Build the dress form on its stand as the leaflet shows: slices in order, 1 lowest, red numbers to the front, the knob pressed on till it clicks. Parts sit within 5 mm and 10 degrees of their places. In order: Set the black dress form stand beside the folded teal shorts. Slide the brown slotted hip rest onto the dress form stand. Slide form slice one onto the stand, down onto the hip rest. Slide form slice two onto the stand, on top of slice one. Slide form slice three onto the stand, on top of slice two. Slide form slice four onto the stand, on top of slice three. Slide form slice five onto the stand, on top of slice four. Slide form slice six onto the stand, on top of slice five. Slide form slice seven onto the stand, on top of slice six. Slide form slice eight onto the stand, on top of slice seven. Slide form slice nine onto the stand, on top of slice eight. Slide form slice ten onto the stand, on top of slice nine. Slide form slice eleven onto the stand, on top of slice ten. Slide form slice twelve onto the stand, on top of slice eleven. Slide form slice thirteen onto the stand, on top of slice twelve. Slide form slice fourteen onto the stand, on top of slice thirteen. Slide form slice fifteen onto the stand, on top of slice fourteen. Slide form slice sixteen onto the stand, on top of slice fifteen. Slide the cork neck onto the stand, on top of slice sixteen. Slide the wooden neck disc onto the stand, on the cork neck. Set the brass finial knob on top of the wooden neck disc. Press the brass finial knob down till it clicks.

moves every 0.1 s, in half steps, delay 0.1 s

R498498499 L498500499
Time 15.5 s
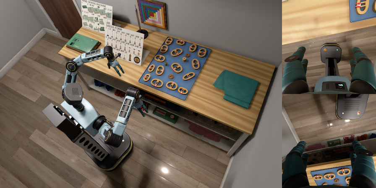C558 R439829415500600500427500568111t519434631i519566631m481566631r481434631e406791348 L392826506500600500573500432112t519566631i519434631m481434631r481566631e317787497

E509500
E531500
E563500
L496498501 E596500
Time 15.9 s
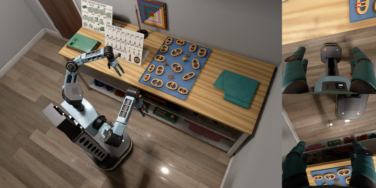C558 R439829415500600500427500568111t519434631i519566631m481566631r481434631e406791348 L392826506500600500573500432112t519566631i519434631m481434631r481566631e317787497

E623499
E638499
E640499
E629499
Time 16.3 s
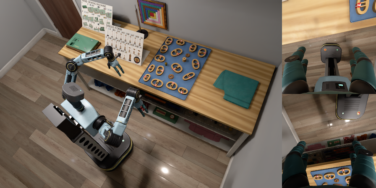C558 R439829415500600500427500568111t519434631i519566631m481566631r481434631e406791348 L392826506500600500573500432112t519566631i519434631m481434631r481566631e317787497

E606500
E572500
hold
hold
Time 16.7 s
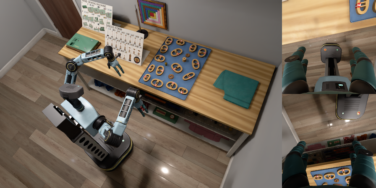C558 R439829415500600500427500568111t519434631i519566631m481566631r481434631e406791348 L392826506500600500573500432112t519566631i519434631m481434631r481566631e317787497

hold
hold
hold
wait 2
B503500499
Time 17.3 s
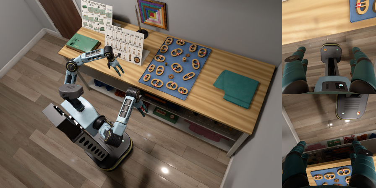C558 R439829415500600500427500568111t519434631i519566631m481566631r481434631e406791348 L392826506500600500573500432112t519566631i519434631m481434631r481566631e317787497

B511501495
B523502490
B534503485
B543503481
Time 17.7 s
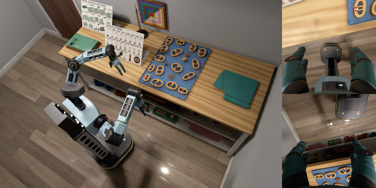C558 R443828417500600500428500570111t519434631i519566631m481566631r481434631e408791351 L397826509500600500572500431112t519566631i519434631m481434631r481566631e322787501

B550503477
R498500501 B555503475
B557504475
B555504476
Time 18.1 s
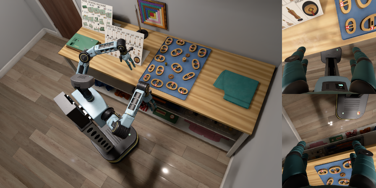C558 R458829426500600500433500574111t519434631i519566631m481566631r481434631e417791361 L419826522500600500567500426112t519566631i519434631m481434631r481566631e341787517

B550503477
B543503480
B535503484
B525502489
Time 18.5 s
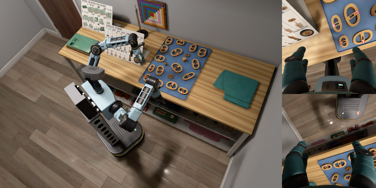C558 R472829433500600500438500579111t519434631i519566631m481566631r481434631e428791371 L439826531500600500562500421112t519566631i519434631m481434631r481566631e362787532

B513501495
L495498498
hold
hold
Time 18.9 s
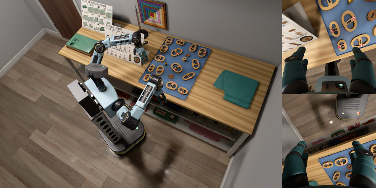C558 R475829435500600500439500579111t519434631i519566631m481566631r481434631e431792374 L444826533500600500561500421112t519566631i519434631m481434631r481566631e369787537

hold
hold
hold
hold
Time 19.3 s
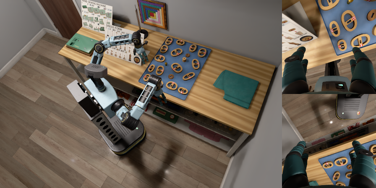C558 R475829435500600500439500579111t519434631i519566631m481566631r481434631e431791374 L444826533500600500561500421112t519566631i519434631m481434631r481566631e369787537

L496494502t500499500i500501500m500501500r500499500
L494478511506498493500t500488500i500512500m500512500r500488500
L492456523512494486500
L488428538521490478500t500489500i500511500m500511500r500489500
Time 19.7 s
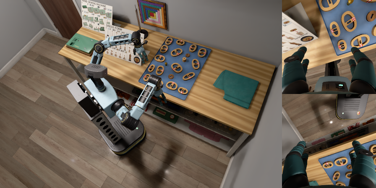C558 R475829435500600500439500579111t519434631i519566631m481566631r481434631e431791374 L444824534501600501561500421103t519559632i519440632m481440632r481560632e369787537

L484404548527488471500t500489500i500511500m500511500r500489500e458476498
L483392557530488468500t500489500i500511500m500511500r500489500
L483388562531488465500t500489500i500511500m500511500r500489500
L481392569533486464500t500489500i500510500m500511500r500489500e457484505
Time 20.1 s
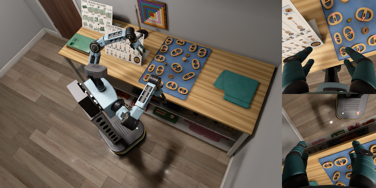C558 R475829435500600500439500579111t519434631i519566631m481566631r481434631e431791374 L442810542516597516566501425076t519545631i519453632m481453632r481547631e362783536

L477398575533486464500t500489500i500511500m500511500r500489500e454490515
L474412587535486464500t500489500i500511500m500511500r500489500e451496527
L470426598535486465500t500495500i500511500m500511500r500489500e447502540
L467446607536486467500t500495500i500505500m500505500r500495500e443512555
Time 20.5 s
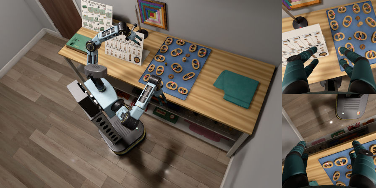C558 R475829435500600500439500579111t519434631i519566631m481566631r481434631e431791374 L439794555532588535572501431051t519532631i519465632m481465632r481535632e355781538

L465462617535486470500t500496500i500505500m500505500r500495500e439520561
L463482622534488473500t500491498i500511497m500511497r500489497e437530568
L461496623530488474500t500498499i500503499m500503499r500497499e436536569
L459506624529488477500t500501500e437542566
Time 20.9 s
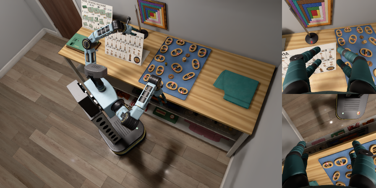C558 R475829435500600500439500579111t519434631i519566631m481566631r481434631e431791374 L434788574542574553577501436036t519526631i519474631m481474631r481526631e345783547

L459510624529488477500m500497501r500503501e441550566
L461512623530490479500
L461514623530490479500
L461512623530490479500
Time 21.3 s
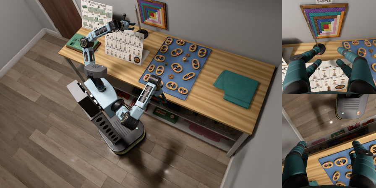C558 R475829435500600500439500579111t519434631i519566631m481566631r481434631e431791374 L428789594547558566581501441039t519528631i519472631m481472631r481528631e335791558

L461514623530490479500
L468516620528490479500e465560541
L477518614524490481500
L494524604520492485500
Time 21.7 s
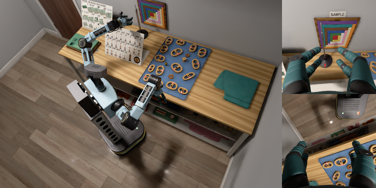C558 R474829435500600500439500579111t519434631i519566631m481566631r481434631e431791374 L423791614549542577584500446040t519528631i519472631m481472631r481528631e327799564

L512528590515494489500
L522528571512496493500
L523524553
L516514532
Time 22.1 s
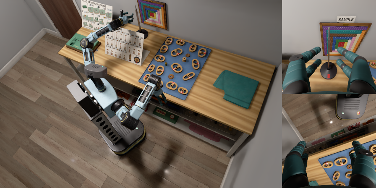C558 R475829435500600500439500579111t519434631i519566631m481566631r481434631e431792374 L425795629548532581586500449040t519528631i519472631m481472631r481528631e328805568

L508506514
hold
hold
hold
hold
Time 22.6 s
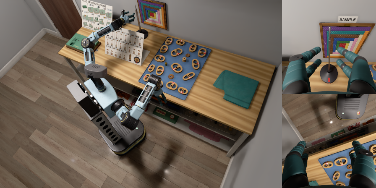C558 R475829435500600500439500579111t519434631i519566631m481566631r481434631e431792374 L426797632548531582586500449040t519528631i519472631m481472631r481528631e330806569

hold
L497498497
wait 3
L509504516t500495500i500504501m500505500r500495500
L521512534
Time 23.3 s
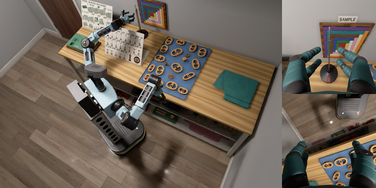C558 R475829435500600500439500579111t519434631i519566631m481566631r481434631e431792374 L426797632549531582586500449040t519528631i519472631m481472631r481528631e330806569

L533518551t500495500i500504500m500505500r500495500
L538522558t500499500i500501500m500501500r500499500
L535520557t500492498i500513497m500512497r500488497
L531518552t500498500i500503500m500502500r500498500
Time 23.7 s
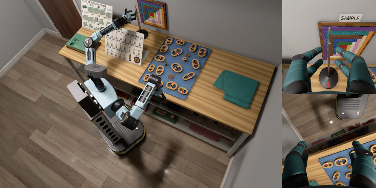C558 R475829435500600500439500579111t519434631i519566631m481566631r481434631e431792374 L431800640548532582586500449031t519523631i519476631m481477631r481523631e335806569

L526516546t500492498i500512497m500512497r500488497
L523514538t500502501i500497501m500497501r500503501
L515510526
hold
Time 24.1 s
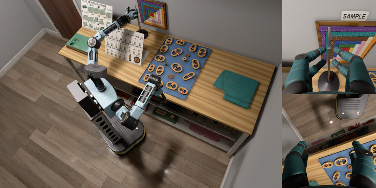C558 R475829435500600500439500579111t519434631i519566631m481566631r481434631e431792374 L436802648548531582586500449019t519518630i519483630m481483630r481517630e343808570

hold
hold
hold
L500498500t500495500i500505500m500504500r500496500
L501498502
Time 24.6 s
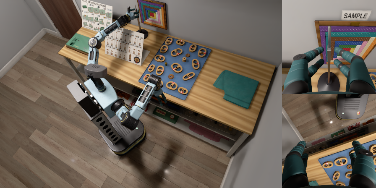C558 R475829435500600500439500579111t519434631i519566631m481566631r481434631e431792374 L436803649548531582586500449025t519521631i519479631m481479631r481521631e345808570

Lt500495500i500505500m500505500r500495500
Lt500495500i500505500m500505500r500496500
Lt500495500i500505500m500504500r500496500
Lt500495500i500505500m500505500r500496500
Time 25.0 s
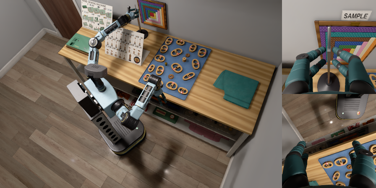C558 R475829435500600500439500579111t519434631i519566631m481566631r481434631e431792374 L437803649548531582586500449012t519514631i519485631m481485631r481516631e345808570

Lt500495500i500505500m500505500r500496500
Lt500495500i500505500r500496500
Lt500500499i500501500m500505500r500496500
Lt500501499m500499500r500496500
Lt500497499i500503499m500502499r500499500
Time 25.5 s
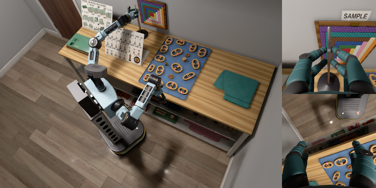C558 R475829435500600500439500579111t519434631i519566631m481566631r481434631e431792374 L437803649548531582586500449006t519511631i519489632m481489632r481511631e345808570

Lt500484493i500522489m500520489r500481490
L497494499t500473484i500537474m500537474r500465475
L497486499t500467477i500545460m500544462r500457462
L493476494i500544461r500458463
L489460483
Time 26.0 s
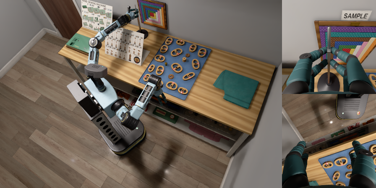C558 R475829435500600500439500579111t519434631i519566631m481566631r481434631e431792374 L437803649548531582586500449001t518508630i519491631m481491630r481508630e346808570

L483444475m500542463
L481424467503502497500e492472486
L480410463
L484398468
